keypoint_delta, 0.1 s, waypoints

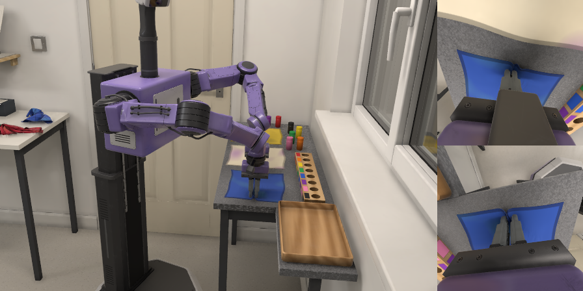R 143 702 1355, 0 100 0, -99 0 10, 10. L 167 702 1545, 0 100 0, 99 0 -11, 2. Base. Camera 1515, 1 36 93, 100 -2 0

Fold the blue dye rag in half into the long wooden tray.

R500504499497500500506500499 L503502500494500501503500500 B500500500
